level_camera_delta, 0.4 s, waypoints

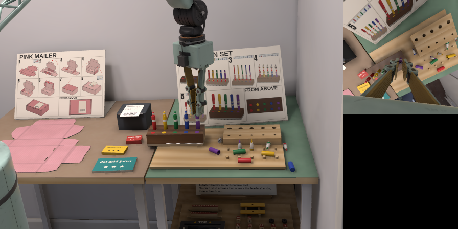R 38 603 1519, 0 100 -1, 69 0 -72, 13. Base. Camera 1519, -3 38 93, 100 9 0

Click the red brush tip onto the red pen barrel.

R530456490501514499536 B500500500
